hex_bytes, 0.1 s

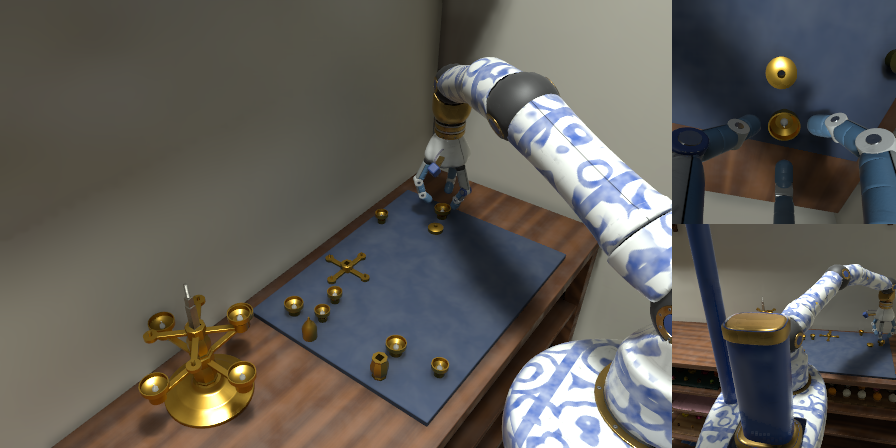R 207 733 1073, 1 100 0, -57 0 82, 48, tips 0 -32 147, 28 16 147, -28 16 147. Base. Camera 802, -2 60 80, 100 3 0

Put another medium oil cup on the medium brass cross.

7FD802863800800800A8E800800800800800800800800800800800800
